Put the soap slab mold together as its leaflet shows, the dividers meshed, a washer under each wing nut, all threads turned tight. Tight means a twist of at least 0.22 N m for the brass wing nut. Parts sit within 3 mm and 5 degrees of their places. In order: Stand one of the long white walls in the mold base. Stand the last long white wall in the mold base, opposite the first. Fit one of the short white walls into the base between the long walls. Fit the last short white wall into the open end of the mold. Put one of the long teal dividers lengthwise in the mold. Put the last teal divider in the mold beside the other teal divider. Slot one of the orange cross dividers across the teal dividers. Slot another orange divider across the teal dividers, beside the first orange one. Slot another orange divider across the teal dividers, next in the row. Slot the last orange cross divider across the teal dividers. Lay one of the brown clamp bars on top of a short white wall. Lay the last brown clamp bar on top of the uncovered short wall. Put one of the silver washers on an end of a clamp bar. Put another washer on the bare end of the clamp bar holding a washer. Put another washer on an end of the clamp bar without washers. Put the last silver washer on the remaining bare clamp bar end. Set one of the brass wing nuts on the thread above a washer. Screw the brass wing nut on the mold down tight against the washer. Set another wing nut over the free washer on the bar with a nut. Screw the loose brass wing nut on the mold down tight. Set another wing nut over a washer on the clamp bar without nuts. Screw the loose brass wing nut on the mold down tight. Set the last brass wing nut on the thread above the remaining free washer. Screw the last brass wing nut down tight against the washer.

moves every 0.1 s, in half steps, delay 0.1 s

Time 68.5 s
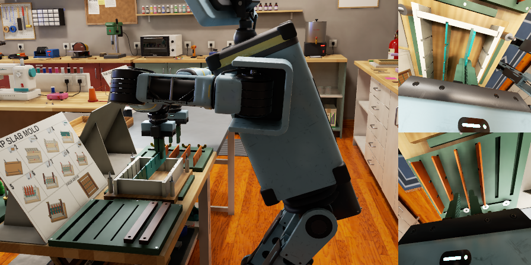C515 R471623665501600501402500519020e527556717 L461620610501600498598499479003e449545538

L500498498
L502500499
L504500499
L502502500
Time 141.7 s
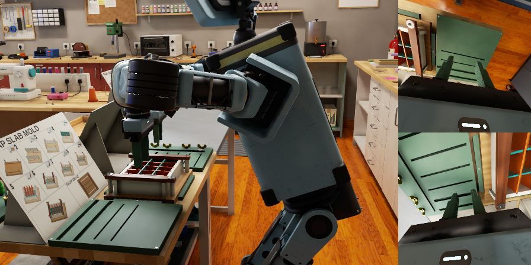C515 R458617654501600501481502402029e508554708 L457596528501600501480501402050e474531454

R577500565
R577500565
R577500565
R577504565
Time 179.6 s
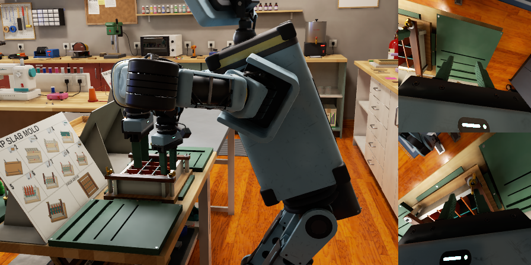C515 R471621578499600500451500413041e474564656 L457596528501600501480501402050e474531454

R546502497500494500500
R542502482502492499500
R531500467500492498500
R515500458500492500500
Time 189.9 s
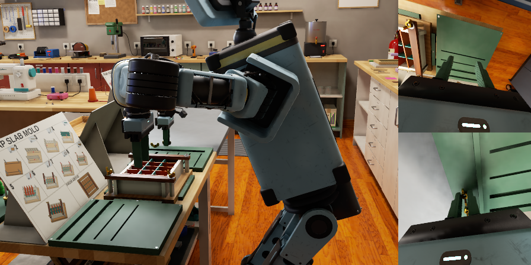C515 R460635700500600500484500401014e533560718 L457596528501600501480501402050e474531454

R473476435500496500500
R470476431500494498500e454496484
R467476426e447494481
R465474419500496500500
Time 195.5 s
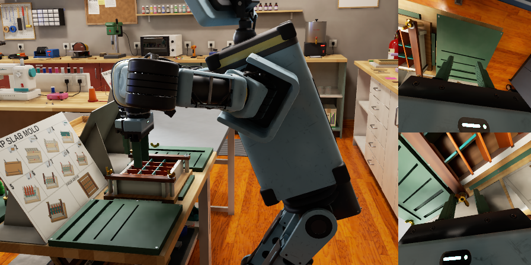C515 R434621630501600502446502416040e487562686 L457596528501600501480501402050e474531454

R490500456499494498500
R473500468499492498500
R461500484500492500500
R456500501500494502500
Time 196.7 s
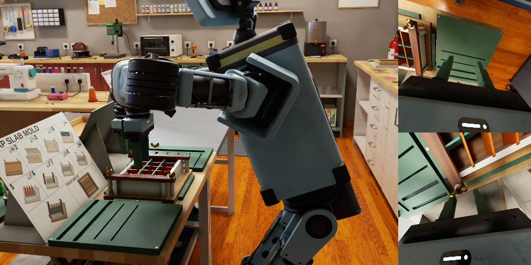C515 R430621632501600502461502408040e486562684 L457596528501600501480501402050e474531454

R542502471499494498500
R522502460500494500500e491496487
R499500456500492500500
R476498463498492500500
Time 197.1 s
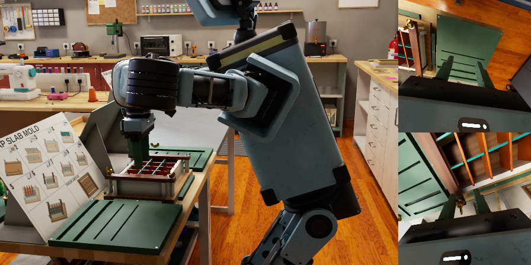C515 R437621626500600502466502406041e487562685 L457596529501600501480501402050e474531454

R462500478500492500500
R456500495500492500500
R454500511500494500500
R463500526500494500500
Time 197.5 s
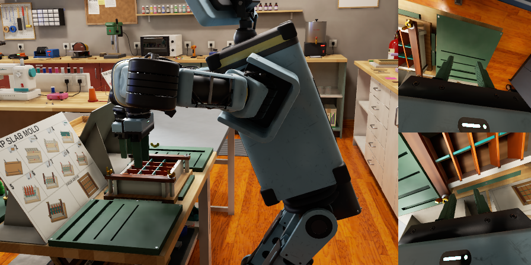C515 R429621622501600502472502404040e482561678 L457596528501600501480501402050e474531454

R480500538500492500500
R501500544500492500500
R518500542500492500500
R537500526500492500500
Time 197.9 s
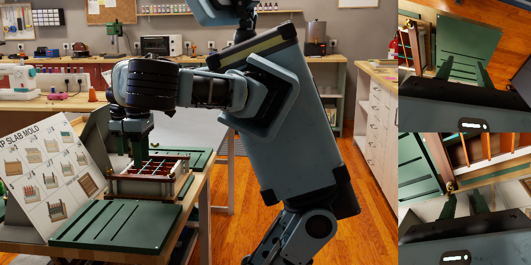C515 R426621630502600502477502403039e483561680 L457596528501600501480501402050e474531454

R549500504500492500500
R550502488500494500500
R545502478500494500500
R527500466500492500500
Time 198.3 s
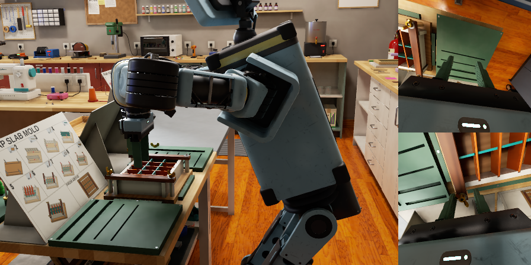C515 R436621630501600502482502402040e487561687 L457596528501600501480501402050e474531454

R507500456500492498500
R483500461500494498500
R466500471500492500500
R456498487500492500500
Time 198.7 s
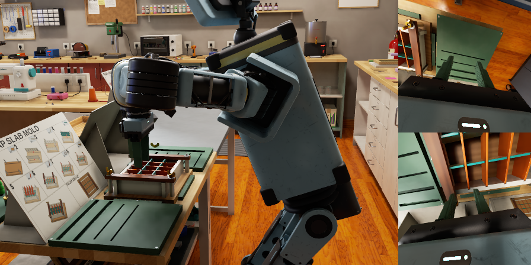C515 R436621623501600502488502401040e485562683 L457596528501600501480501402050e474531454

R454500503500494500500
R460500521500494502500
R475500535500492502500
R495500544500492500500
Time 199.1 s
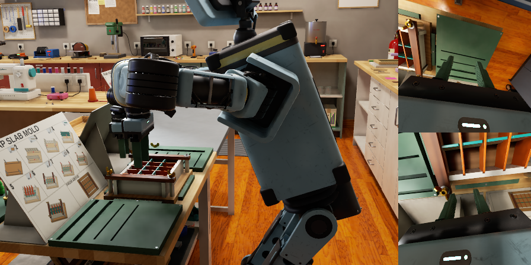C515 R427621624501600502493502400040e482561678 L457596528501600501480501402050e474531454

R512500542500492500500
R530500528500492500500
R540502512500494500487
R529502507
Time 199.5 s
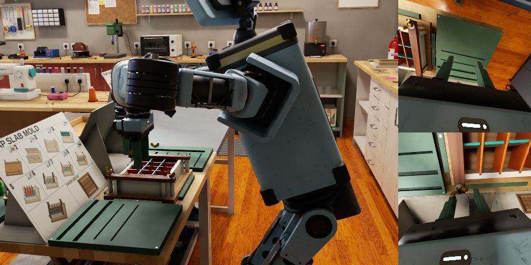C515 R431621631501600501499501400040e485561684 L457596528501600501480501402050e474531454

R510500511
R499500506
R497500503
hold
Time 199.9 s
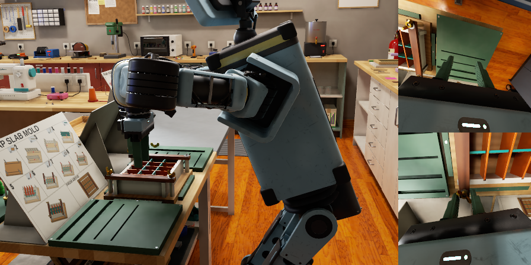C515 R433622633501600502500502400027e487561687 L457596528501600501480501402050e474531454

hold
hold
hold
R500500500500498500473
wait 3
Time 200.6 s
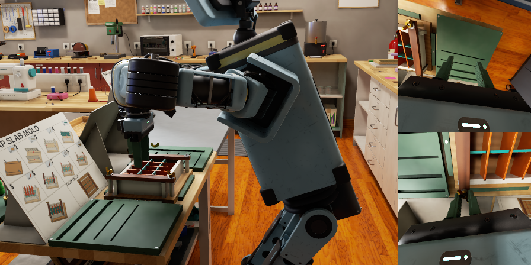C515 R433622633501600502501502400014e487561687 L457596528501600501480501402050e474531454

R499500498500524500500
R499500498500568500500
R499500498500596502500
R499500498500606502500
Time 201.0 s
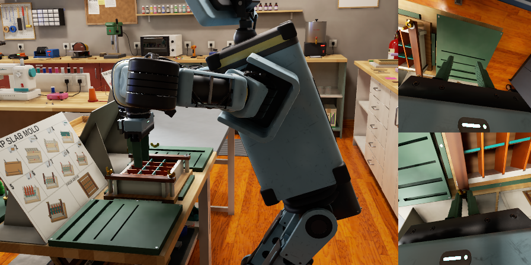C515 R433622633502600502478502403013e487561687 L457596528501600501480501402050e474531454

R499500498500606502500
R499500498500608502500
R499500498500584502500
R499500498500542502500
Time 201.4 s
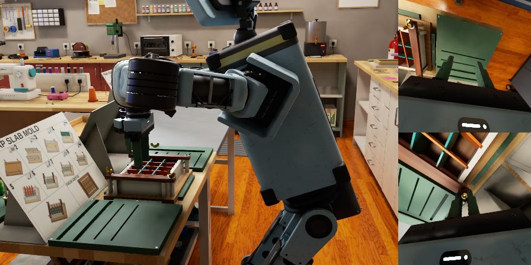C515 R433622633501600502415502447013e488563687 L457596528501600501480501402050e474531454

hold
hold
R499500498500504502513
hold
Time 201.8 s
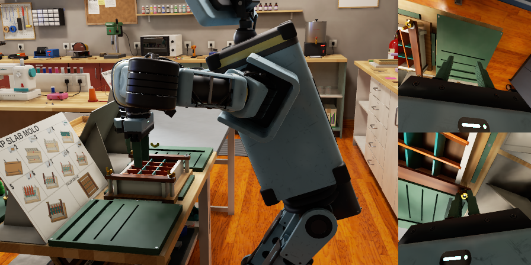C515 R433622633501600502407501462014e488564687 L457596528501600501480501402050e474531454

hold
hold
R500498502
R500486500
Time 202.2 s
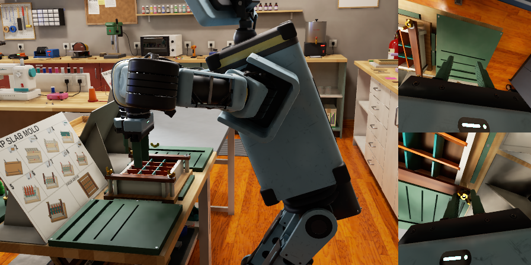C515 R433621633500600501407501463027e488564687 L457596528501600501480501402050e474531454

R500474502
R503468519500492500497
R507468539500484500500
R509480554500478500500e524480535
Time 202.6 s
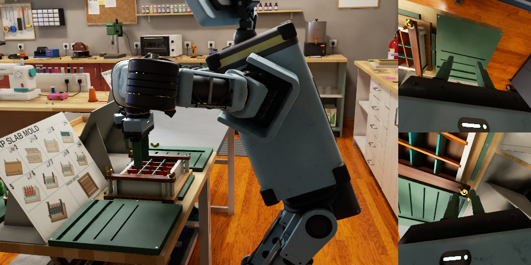C515 R433617635500600501408501461024e489562688 L457596528501600501480501402050e474531454

R512494567500474498500
R514500586500466498500
R516500601500460500500
R517500605500458500500
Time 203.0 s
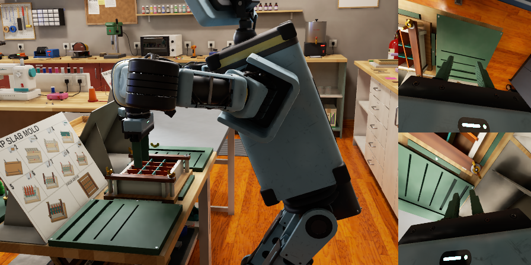C515 R435614650501600502418501443024e496559697 L457596528501600501480501402050e474531454

R517500605500456500500
R517500607500456500500
R518500608500456498500
R518500608500456498500
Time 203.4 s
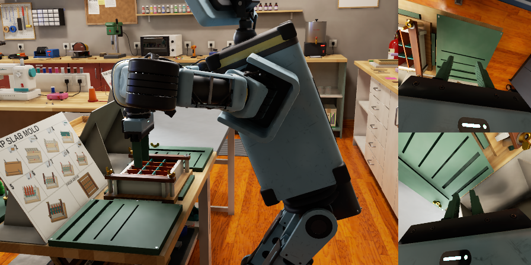C515 R439614673500600501440501420024e509557708 L457596528501600501480501402050e474531454

R517500605500458500500
R514502592502462500500
R512506577502468500500
R508524558500476500500
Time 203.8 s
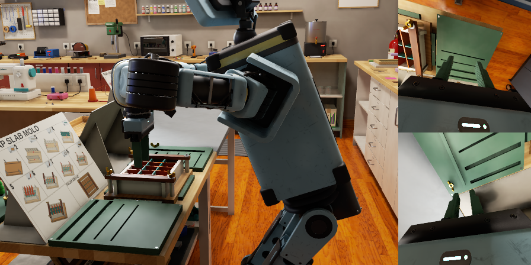C515 R443614695501600501468501405024e518556713 L457596528501600501480501402050e474531454

R506544541500484500500
R503560521e502510500
R500564506502498500500e497514497
R500552500
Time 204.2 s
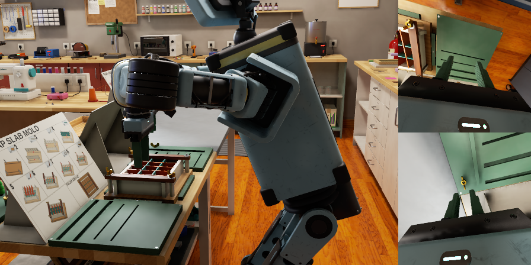C515 R444623705501600500481501402024e520558714 L457596528501600501480501402050e474531454

R500536500
R500520500
hold
hold
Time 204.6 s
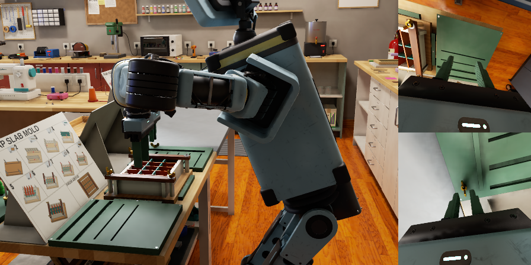C515 R444632705501600501481501402024e520561713 L457596528501600501480501402050e474531454

hold
R506506500500498500500
R511516499
R511524499498498500500
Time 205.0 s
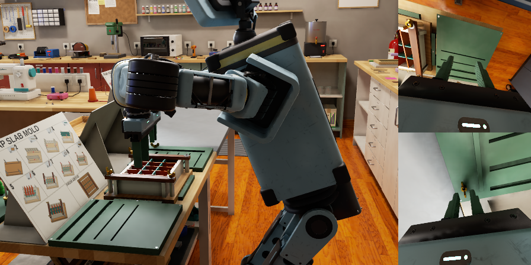C515 R445633705501600501482501402024e520561713 L457596528501600501480501402050e474531454

R507526498
R504522499
R500514500
hold
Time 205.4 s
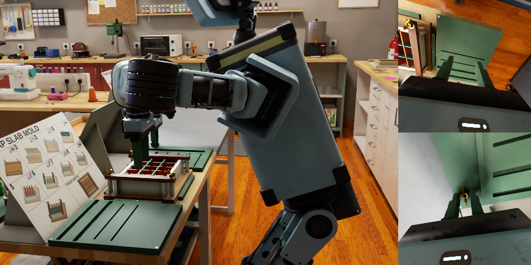C515 R447638704501600500483500402024e521563713 L457596528501600501480501402050e474531454

R500502500
R500500500500500502476
hold
hold
